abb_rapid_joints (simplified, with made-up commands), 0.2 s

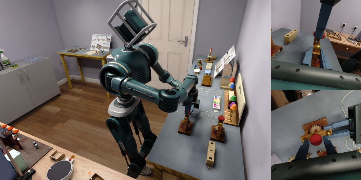R joints 84 13 -94 96 -96 85 -90, 405 18 151, 0 0 -100, 9 100 0, 43. L joints 16 36 -34 92 -61 61 -89, 404 64 104, 1 -98 -18, -100 -1 0, 21. Torso joints 463. Base. Camera 508 -875 777, -41 78 -48, 90 43 -6
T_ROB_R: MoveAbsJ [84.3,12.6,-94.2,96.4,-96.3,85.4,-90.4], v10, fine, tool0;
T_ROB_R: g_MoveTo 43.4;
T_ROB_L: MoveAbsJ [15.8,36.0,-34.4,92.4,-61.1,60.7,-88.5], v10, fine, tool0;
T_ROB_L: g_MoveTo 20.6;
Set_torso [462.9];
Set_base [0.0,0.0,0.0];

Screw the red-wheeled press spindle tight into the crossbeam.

T_ROB_R: MoveAbsJ [85.0,12.6,-95.0,96.5,-95.7,84.6,-116.5], v20, fine, tool0;
T_ROB_L: MoveAbsJ [15.8,36.0,-34.5,92.4,-61.2,60.7,-88.4], v10, fine, tool0;
T_ROB_L: g_MoveTo 0.3;
Set_base [-0.2,0.2,0.0];
